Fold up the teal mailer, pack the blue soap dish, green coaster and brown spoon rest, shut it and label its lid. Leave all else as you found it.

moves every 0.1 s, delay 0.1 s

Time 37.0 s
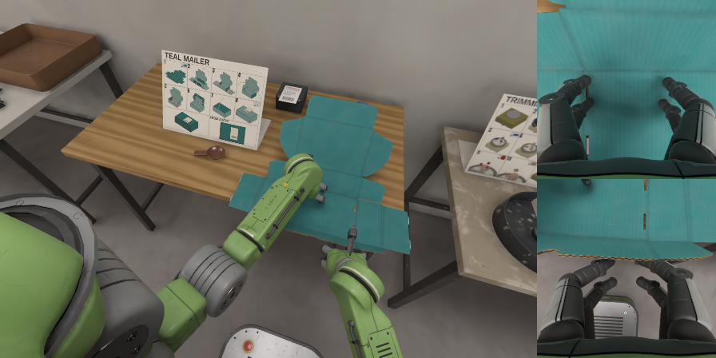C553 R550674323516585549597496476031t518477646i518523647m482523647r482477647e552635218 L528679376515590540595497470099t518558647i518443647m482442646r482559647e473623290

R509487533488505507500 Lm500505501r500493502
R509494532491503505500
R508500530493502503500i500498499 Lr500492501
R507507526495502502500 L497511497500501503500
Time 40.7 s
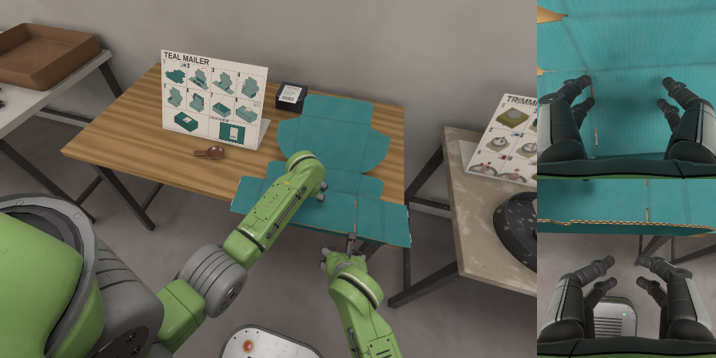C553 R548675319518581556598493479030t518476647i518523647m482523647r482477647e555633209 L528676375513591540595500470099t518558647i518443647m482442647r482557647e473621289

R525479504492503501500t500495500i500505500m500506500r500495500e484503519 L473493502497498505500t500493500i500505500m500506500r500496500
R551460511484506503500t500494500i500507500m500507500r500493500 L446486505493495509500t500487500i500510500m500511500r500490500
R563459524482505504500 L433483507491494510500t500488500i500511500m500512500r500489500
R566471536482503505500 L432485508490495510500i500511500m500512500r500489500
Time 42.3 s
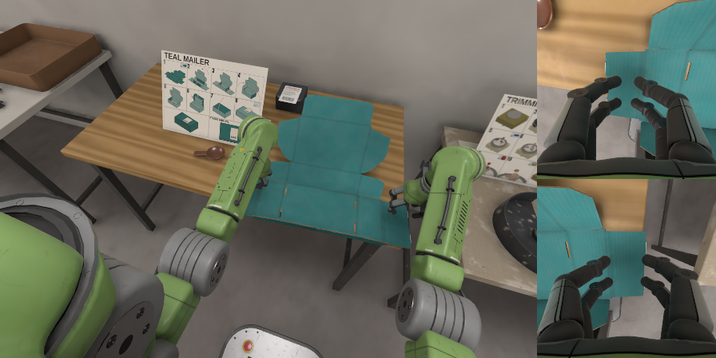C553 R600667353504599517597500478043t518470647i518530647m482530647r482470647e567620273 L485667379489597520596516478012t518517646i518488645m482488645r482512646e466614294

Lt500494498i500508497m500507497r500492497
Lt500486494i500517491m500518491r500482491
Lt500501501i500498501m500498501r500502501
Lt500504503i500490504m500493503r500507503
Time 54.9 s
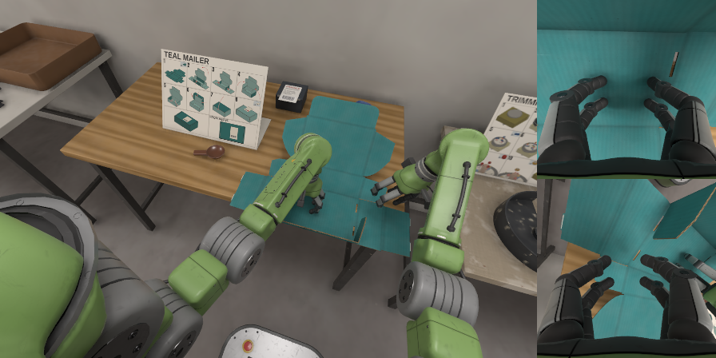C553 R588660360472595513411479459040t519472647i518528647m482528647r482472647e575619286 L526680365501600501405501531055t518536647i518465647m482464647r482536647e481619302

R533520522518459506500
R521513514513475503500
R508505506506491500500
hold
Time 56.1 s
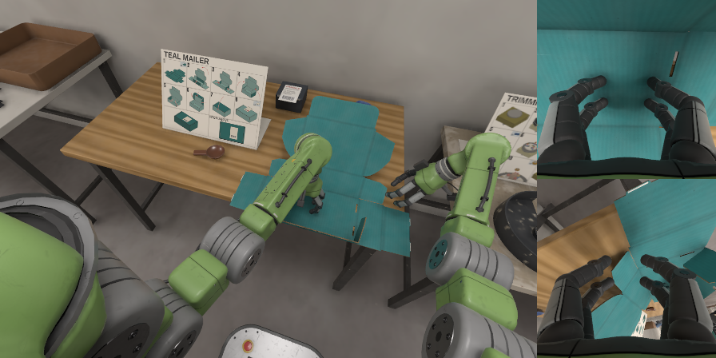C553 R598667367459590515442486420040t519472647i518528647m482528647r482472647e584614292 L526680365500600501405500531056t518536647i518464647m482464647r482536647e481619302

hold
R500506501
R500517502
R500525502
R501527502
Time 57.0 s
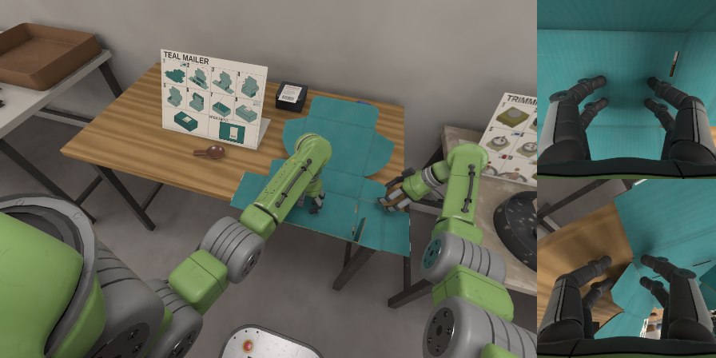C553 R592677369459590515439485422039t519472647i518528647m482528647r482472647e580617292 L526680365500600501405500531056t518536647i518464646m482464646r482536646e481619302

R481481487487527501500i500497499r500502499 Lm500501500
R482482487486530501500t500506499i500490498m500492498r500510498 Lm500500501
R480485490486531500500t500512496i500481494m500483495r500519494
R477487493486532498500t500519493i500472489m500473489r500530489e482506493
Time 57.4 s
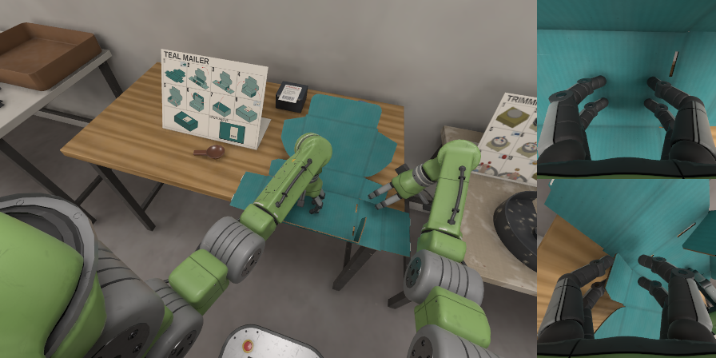C553 R584670364466593514413474458023t519479646i518518645m482520645r482479645e573622286 L526680365500600500405500531056t518536647i518464646m482464646r482536646e481619302

R474489497487533497500t500523489i500468483m500468483r500535482
R472492499487534495500t500493504i500512505m500510505r500491504
R472494502489532494500t500487506i500516507r500489505
R471497504490531494500t500487506i500517507m500520508r500487506
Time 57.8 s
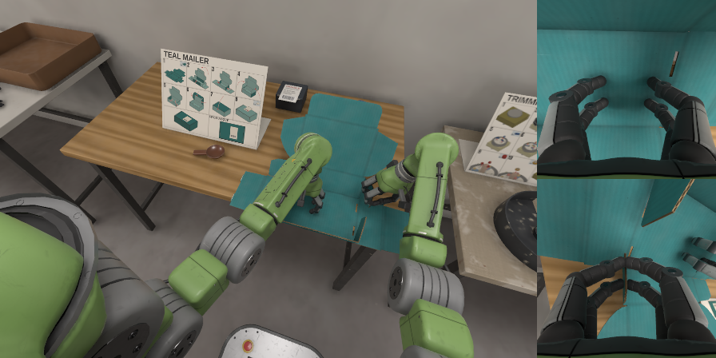C553 R574667363479597511403478509013t519484645i518513644m482514644r482484645e565623284 L526680365500600501405500531056t518536647i518464646m482464646r482536646e481619302

R473501505493523495500i500507502m500508502r500492503
R475503506497511496500m500501501r500496502
R478505507500503497500m500498499
R479508508501500498500m500498500r500501500
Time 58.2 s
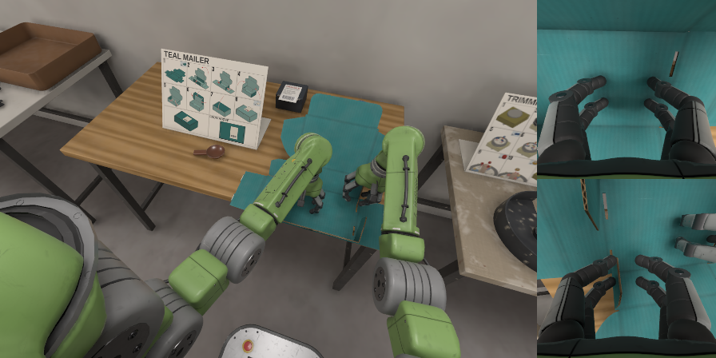C553 R564668365488599509406485530024t519479646i518520646m482521647r482474649e558622286 L526680365500600501405500531056t518536647i518464646m482464646r482536646e481619302

R481510511501500498500r500503499
R483512512500500497500r500504498 Lm500499501
R487513514500500497500r500505498
R490514515r500505498
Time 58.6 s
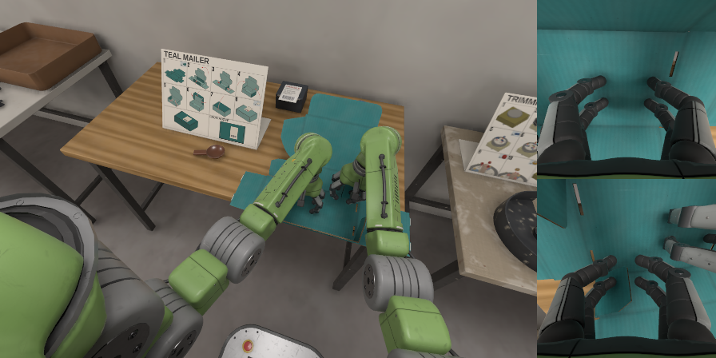C553 R557672370491599509405489531024t519479646i518520646m482520647r482477647e555622289 L526680365501600501405500531056t518536647i518464646m482464647r482536646e481619302

R493511513501500499500r500504499 Li500489502m500499500
R497506506r500503499
Rr500503500
Rr500502500
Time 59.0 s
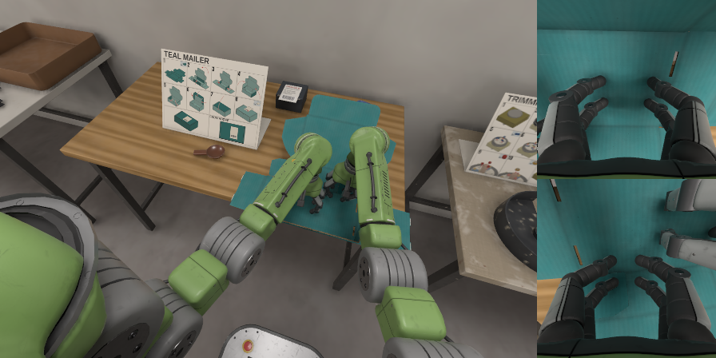C553 R555675373492599509405490531024t519479646i518520646m482520647r482481646e554622291 L526680365501600501405500531057t518536647i518463646m482464647r482536646e481619302

R503495496500500501500t500497500i500504500m500504500r500497500
R507486487500500502500r500495500
R514481482500500503500r500494500 Lr500507502
R521483482499499504500
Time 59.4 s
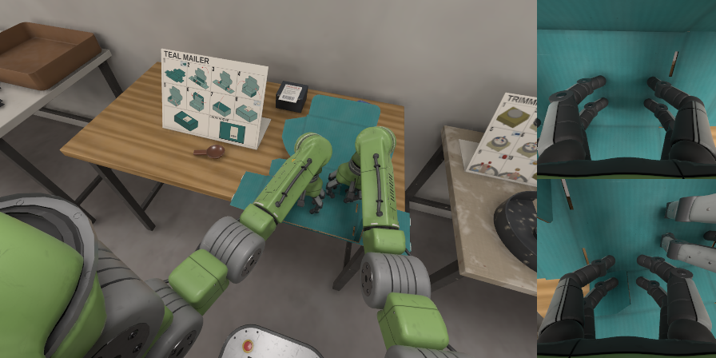C553 R558670368490599510406487530031t519477647i518523646m482523647r482477646e555623287 L526680365501600500405500531057t518536647i518463647m482464646r482536646e481619302

R528487485499497505500 Li500490502
R533492489500494505500
R532494492501491505500r500501500
R525491495502488504500
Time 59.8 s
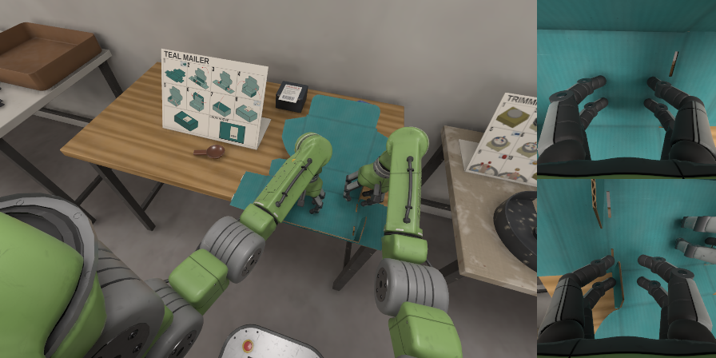C553 R570666363482598510405480523031t519476647i518524646m482524647r482475646e562622285 L526680365500600500405500531056t518536647i518464647m482464647r482536647e481619302

R516479497502490502500e511492503
R508461499e507485508 Lr500507501
R503460500500499500500
R501477501 Lm500501500
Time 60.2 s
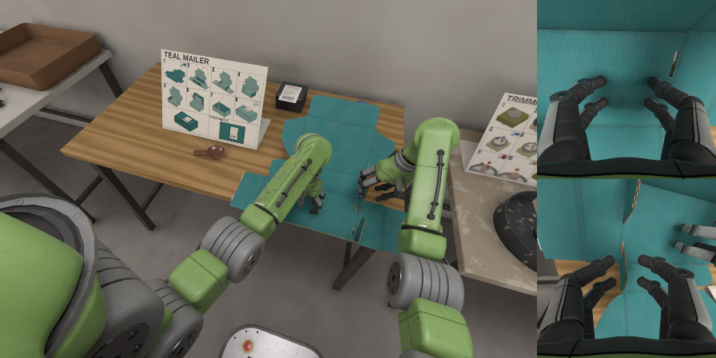C553 R574654362480597511403478513031t519477646i518524646m482524647r482476646e565617286 L526681365500600500405500531056t518536647i518464647m482464647r482536647e481619302

Lm500501500
Lm500501500
Lm500500501
R503502495497510503500 Lm500499500
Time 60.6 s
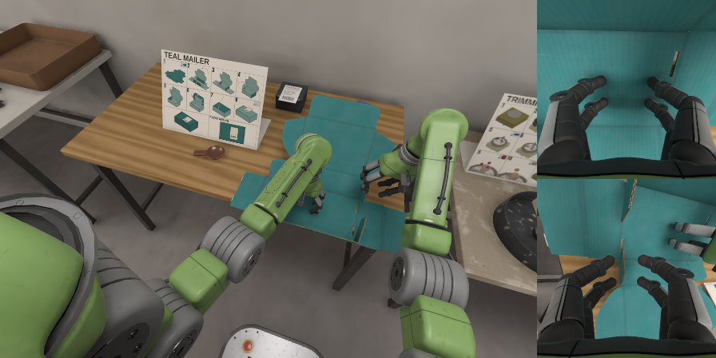C553 R575652362479597510403478514031t519476646i518524646m482524647r482476646e566616287 L526680365500600500405500531056t518536647i518464647m482464647r482536646e481619302

R509504487493528509500 Lm500499500
R513506481490540513500
R515508479487545514500
R515510480486545514500
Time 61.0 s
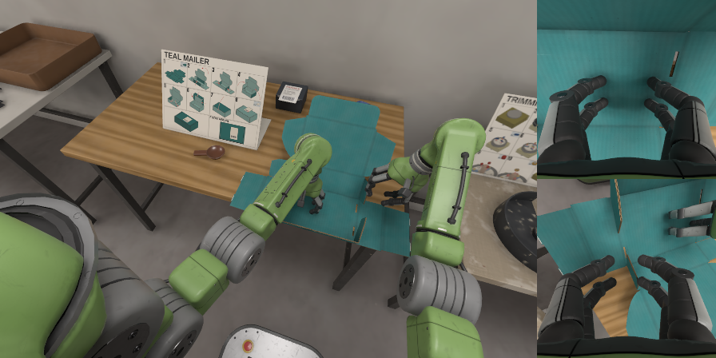C553 R579654355469595510427470561031t519476646i518524646m482524647r482476646e569615281 L526680365501600500405500531056t518536647i518464647m482464647r482536646e481619302

R514510480486545515500
R514511480485544515500
R513511480484544515500
R513511481483543516500
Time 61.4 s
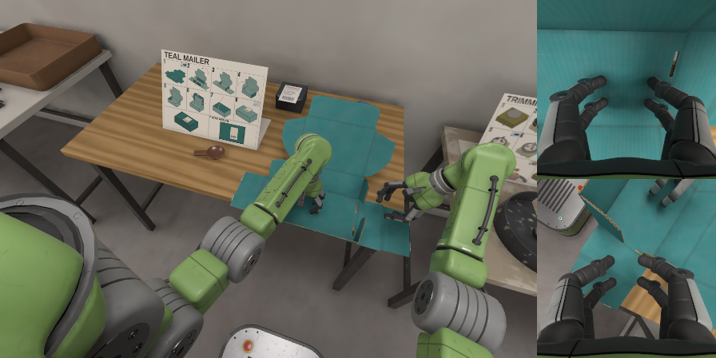C553 R585659347457589515487478597031t519476646i518524646m482524647r482476646e572614273 L526681365501600500405500531056t518536647i518464647m482464647r482536646e481619303

R513511481483543517500e506503482
R513510480483542517500 Lm500501500
R514509479482542517500 Lm500501500
R513508480482541518500 Lm500500501r500506502
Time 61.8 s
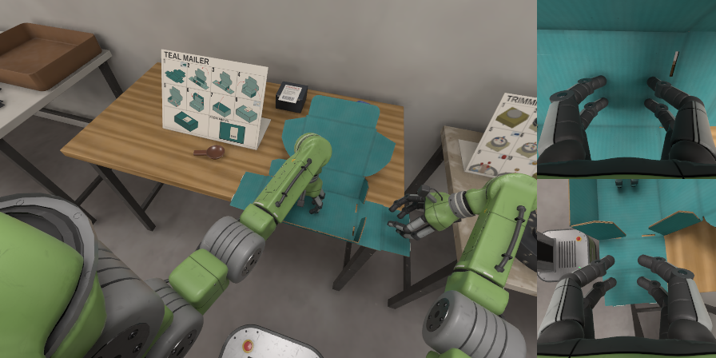C553 R590662339447582523549507587031t519476646i518524646m482524647r482476646e574614265 L526680365501600500405500531056t518536647i518464647m482464647r482536646e481619303

R513509480481541520500 Lm500500501
R513509480481540521500 Li500489501m500499500
R513510480481539521500 Lm500500499
R513513481481538522500
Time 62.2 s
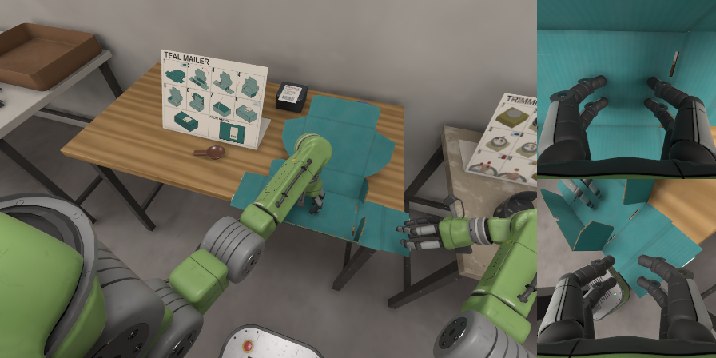C553 R596666330441573535580546539031t519476646i518524646m482524647r482476646e575612258 L526680366500600501405500531056t518536647i518464647m482464647r482536647e481619303

R513515482481538523500
R513517483480538525500e502507486
R513519483481537526500e501511487
R509520488485529521500e501511491
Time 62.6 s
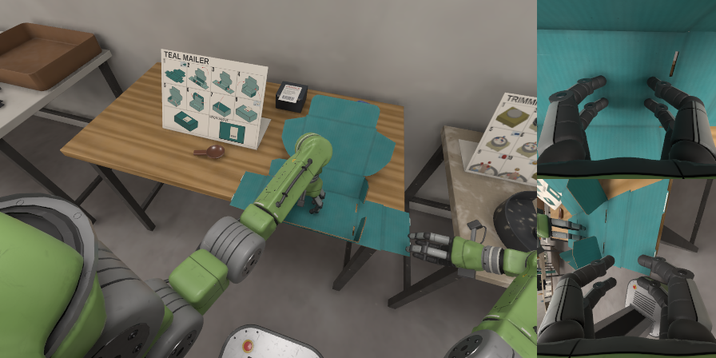C553 R602671323440563550562576480031t519476646i518524646m482524647r482476646e576614252 L526679366500600501405500531056t518536647i518464646m482464646r482536647e481618303

R503520497
R498521503498503502500 Lm500500501r500506501
R497521506
R493516506
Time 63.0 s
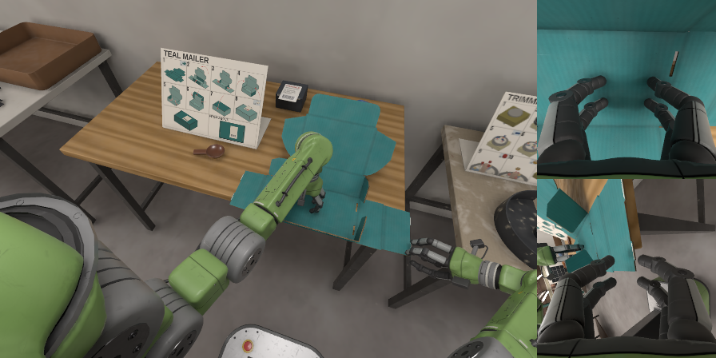C553 R602680323440560553552579468031t519476646i518524646m482524647r482476646e577617252 L526679366500600501405500531056t518536647i518464646m482464646r482536647e481618303

R486507506
R479501507
R477499508
R482500506
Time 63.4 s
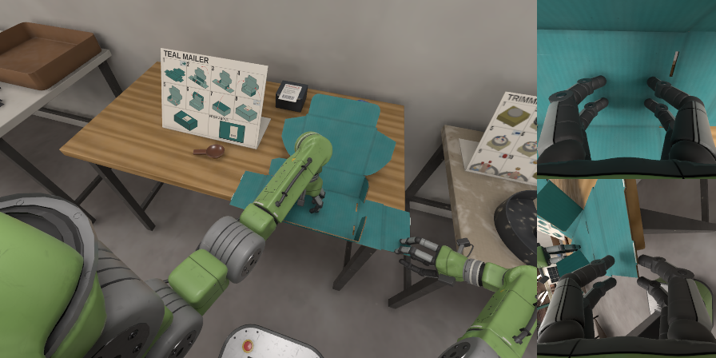C553 R595682326441561553552579468031t519476646i518524646m482524647r482476646e572618251 L526679366500600501405500531056t518536647i518464646m482464647r482536647e481618303

R492500503 Li500490502
hold
hold
hold
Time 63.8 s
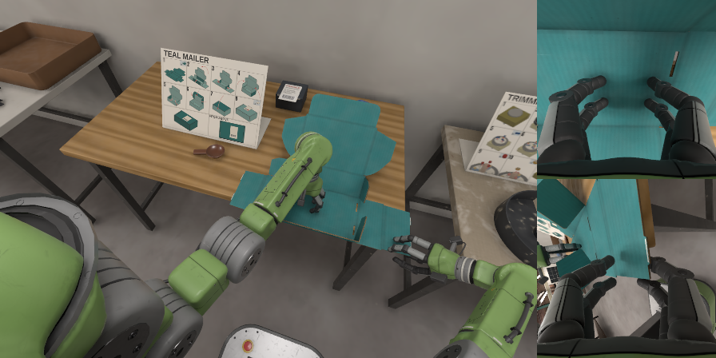C553 R593682326441561553552579468031t519476646i518524646m482524647r482476646e571618251 L526679366500600501405500531056t518536647i518464646m482464647r482536647e481618303

R499485503498498496500
R498470505496495493500
R495464508494494491500 Lm500499500
R493465511494494491500
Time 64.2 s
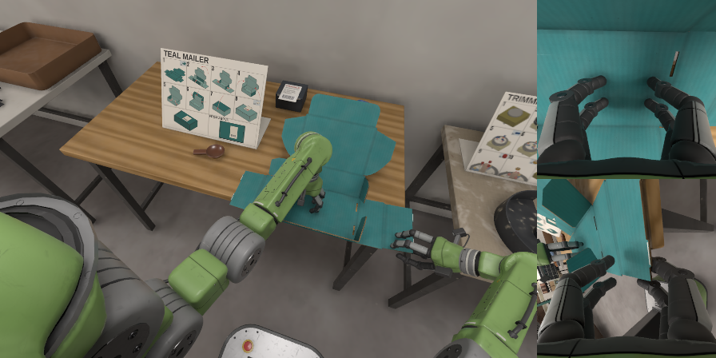C553 R592672328444568547560573467032t519476646i518525647m482524647r482476646e569613251 L526679366501600501405500531056t518536647i518464646m482464647r482536646e481618303

R491467515495494490500
R488469518495494489500
R485471521495494489500
R482473521495494489500m500498499
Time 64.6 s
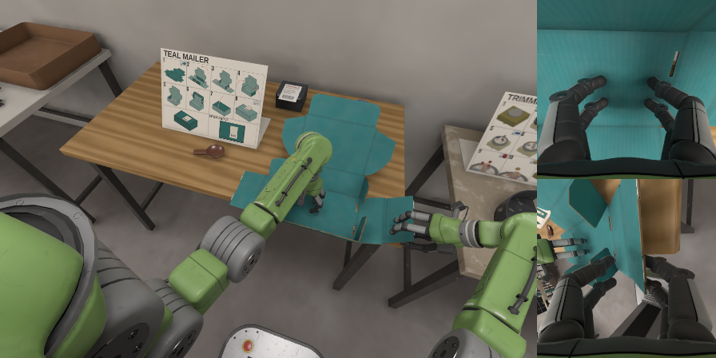C553 R588659334452580537574559468032t519476646i518525647m482526647r482476646e566608254 L526679366500600501405500531056t518536647i518464646m482464646r482536646e481618303

R479475521495495488500
R476478521495496488500m500497499 Lr500505501
R473482521495497489500
R471485521495497489500m500497499
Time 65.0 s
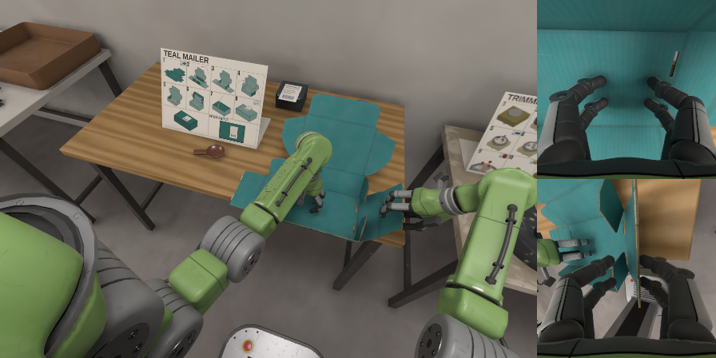C553 R578650342465589528585543469032t519476646i518524646m482525647r482476646e563606259 L526679366500600500405500531056t518536647i518464646m482464646r482536646e481618303

R470489521496497488500
R469492521496497488500m500496499 Lr500505502
R468496519496498488500
R469499517497499489500
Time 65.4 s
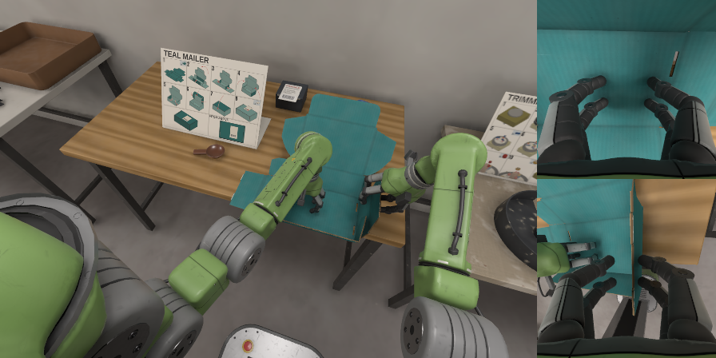C553 R566647350480596521592525470032t519476646i518524646m482524646r482476646e558604266 L526679366500600500405500531056t518536647i518464647m482464646r482536647e481618303

R480500510498499493500
R496500502500500499500
R520501489503501508500
R541505477505502515500m500498500
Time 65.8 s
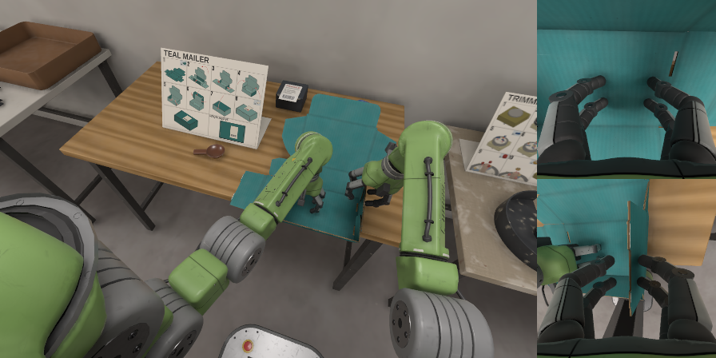C553 R565647351482596521592524470032t519476646i518524646m482523646r482476646e557604265 L526679365500600501405500531057t518536647i518463647m482464647r482535647e482618302

R549512470506503519500 Li500491502r500506501
R546519469507504520500
R538523472506505517500m500500501 Li500491502r500506501
R529524477505505514500m500501500 Li500491502
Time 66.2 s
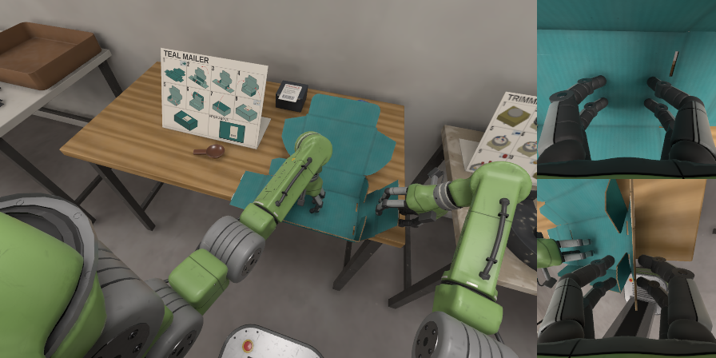C553 R582653339459586531581550469032t519476646i518524646m482522646r482476646e564608257 L526679366500600500405500531056t518536647i518464647m482464647r482536647e481618303

R520523482504505511500m500502500
R515518485504504508500
R520502488502502504500m500501500
R526487490
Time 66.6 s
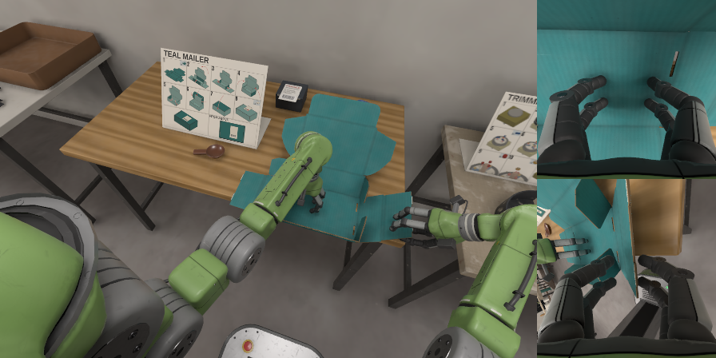C553 R591659332450578538572562468032t519476646i518524646m482524646r482476646e568611254 L526679366501600500405500531056t518536647i518464647m482464647r482536647e481618303

R519486495
hold
hold
R499499501
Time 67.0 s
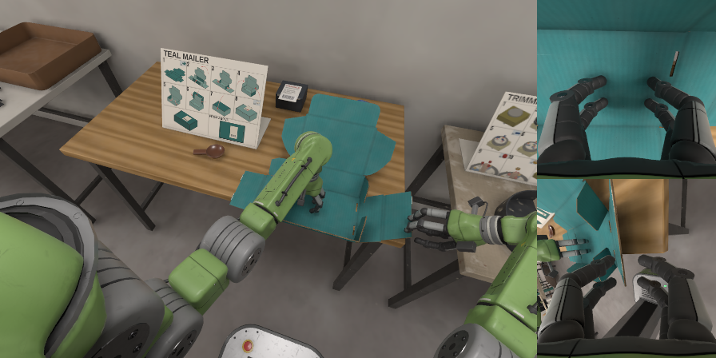C553 R596656331450578538572562467032t519476646i518524646m482524646r482476646e570608255 L526679366501600500405500531056t518536647i518464647m482464647r482536647e481618303

R499497501501498499500t500497500i500503500m500503500r500497500 L497509498
R496486502505484492500t500491500i500508500m500509500r500491500e501503505 L498493498r500505501
R492475504509469485500t500488500i500511500m500512500r500488500 L493475497500496500500t500497500i500498501m500503500r500500501
R488473506511462481500i500509500m500509500 L470462498502480496500t500495500i500510499m500505500r500493499
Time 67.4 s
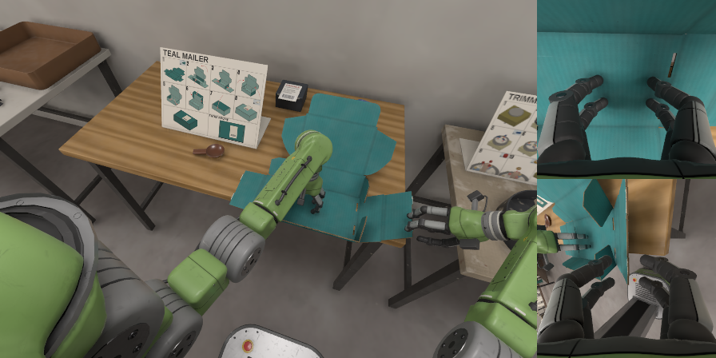C553 R594650330451581532583555489046t519468647i518531647m482531647r482469646e570607255 L524674364500600500404500529062t518535647i518457648m482464647r482540648e480616301

R483478507512460482500 L442463495502462493500t500495500i500509498r500488499
R478488509512459483500 L427468495502453491500t500495500i500510499m500505500r500494499
R475497513511459484500e498499510 L426472497502451491500t500496500i500506499m500505500r500495500e464498471
R473507518511459485500 L429489491501451491500t500492499i500512498m500511498r500490498
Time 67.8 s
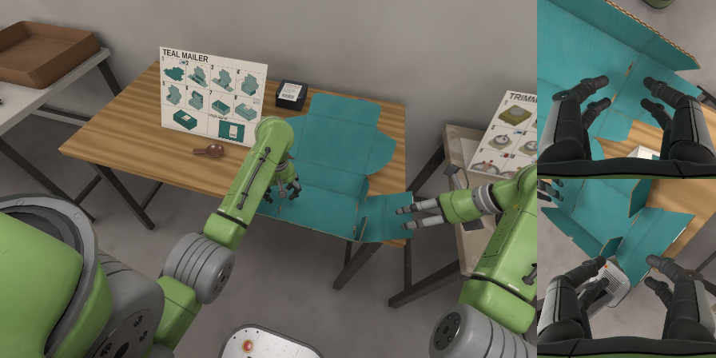C553 R587645335457588520583529547055t519464646i518535646m482536647r482464646e569605262 L499660363511599507405513470044t518529647i518470647m482470647r482530647e465615289

R472513522510458486500 L436504483500454491500t500499500i500502500m500502500r500498500
R472514523510458486500 L460507485500471495500
R471512522510458487500 L485502493500489499500i500497501
R472509522509458488500
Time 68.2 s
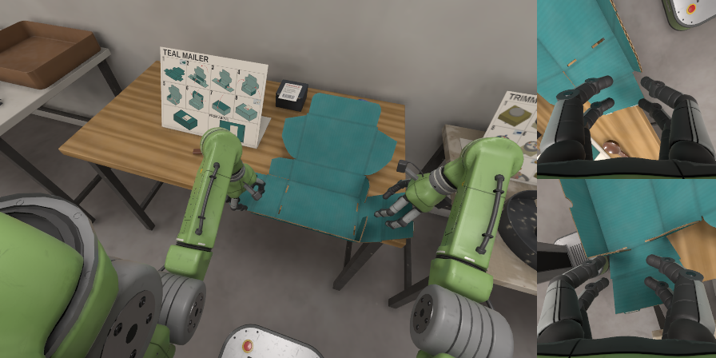C553 R575650344467594509542506590055t519464646i518536646m482536647r482464646e565610270 L482662359515598514428520434039t518528647i518472647m482473646r482527646e458617276

R474505522509457489500
R476502520508457490500
R478502517507457490500
R480505513507457490500e487502515
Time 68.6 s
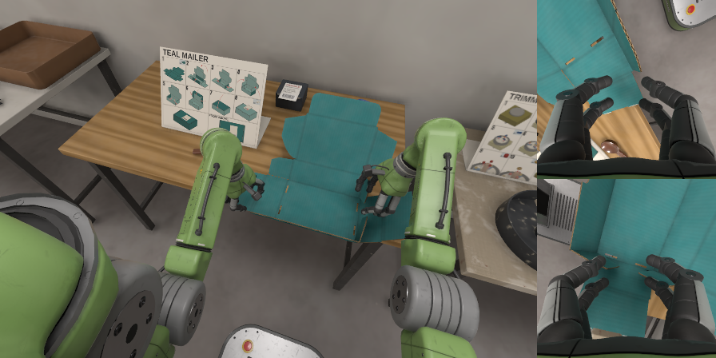C553 R565652352479598502480494598055t519464646i518536646m482536647r482464646e560612279 L482662358515598513428520434040t518528647i518472647m482472647r482528647e458617276

R480509510506456491500
R480518506505456491500
R480527504504456491500
R479536502503456491500
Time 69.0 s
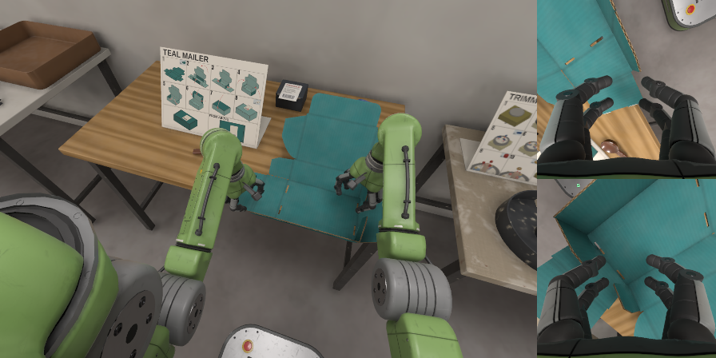C553 R557660356492600499424494565055t519464646i518536646m482536647r482464646e554617282 L482662358515598513428520434040t518528647i518472647m482472647r482528647e458617276

R480540501503459492500
R487538499502474495500
R495533498501490498500
R500527499
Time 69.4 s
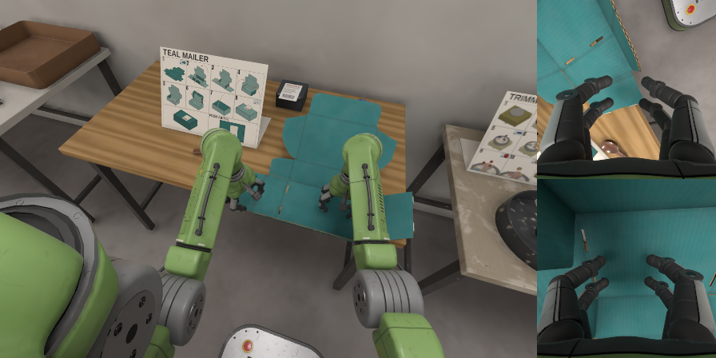C553 R552676356500600499405500530055t519464646i518536646m482536647r482464646e550626281 L482662358515598513428520434040t518528647i518472647m482472647r482528647e458617276

R501521499
R501512498
Rr500500501
Ri500501501
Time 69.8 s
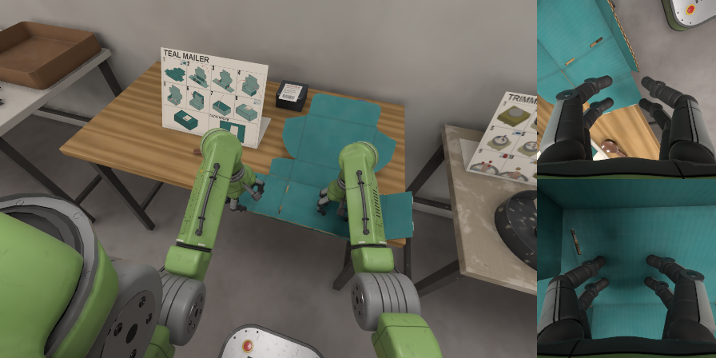C553 R552679358500600501405500530055t519464646i518535646m482535646r482464646e551628282 L482662359515598513428520434040t518528647i518472647m482472647r482528647e458617277

Rm500501501
L501500501
hold
Rr500500502 L501502500
Rt499500501i500502502m500502501 L500510500
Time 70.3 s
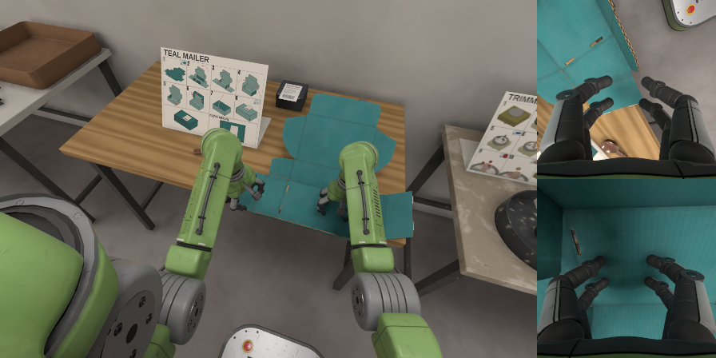C553 R552679358500600501405500530055t519464646i518535646m482535646r482464646e551628281 L482662359515598513428520434040t518528647i518472647m482472647r482528647e458617277

L500520500
L500525500500499500500
L503523499
L515514497
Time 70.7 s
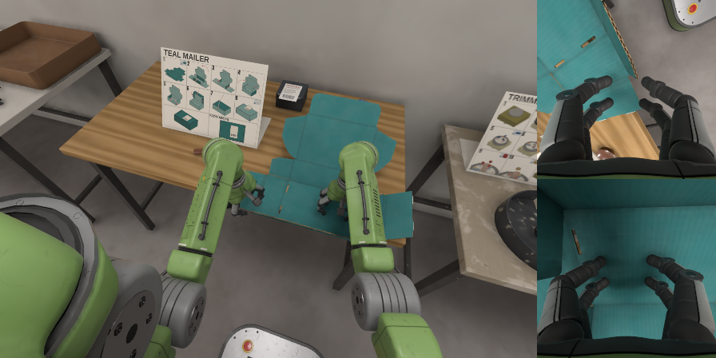C553 R552679358500600501405500530055t518464647i518536646m482536647r482465647e551627282 L482671359515598513429520433040t518528647i518472647m482472647r482528647e458621276

Rr500499501 L527504496501502500500i500501500
Rt500499500 L526496505502511501500t500496499i500507499m500506499r500494499
L520492516503521503500t500498500i500503500m500502500r500498500
L517492519504526504500t500495499i500507498m500507498r500493498
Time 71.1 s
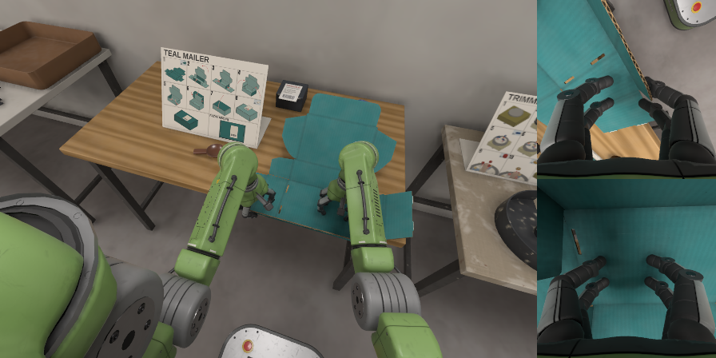C553 R552679358500600501405500530055t518464647i518536646m482536647r482465647e551627282 L492671361515598514419520445034t518526646i518476646m482475646r482525646e460621280

L518493516504527503500t500489497i500514495m500515496r500485496
Ri500503501 L521494512504528503500t500481493i500525490m500525490r500475490
Rr500499501 L523495509504529504500t500482493i500523490m500523490r500477490
Rm500503500 L525496505505530504500t500490496i500511495m500511495r500489495
